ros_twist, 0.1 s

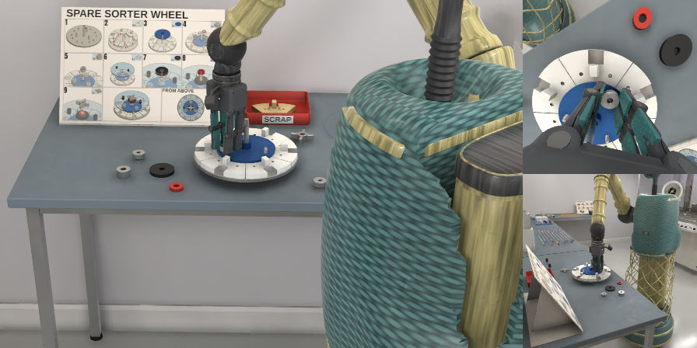R 739 -107 75, 0 0 -100, 99 16 0, 26. Base. Camera -723 932 958, 69 -54 -47, -61 -79 2

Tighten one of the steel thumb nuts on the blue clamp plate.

twist: {linear: {x: 0.000, y: 0.000, z: 0.000}, angular: {x: 0.02, y: -0.01, z: -1.98}}
gripper: {position: 0.000}
cmd_vel: {linear: {x: 0.000, y: 0.000}, angular: {z: 0.00}}
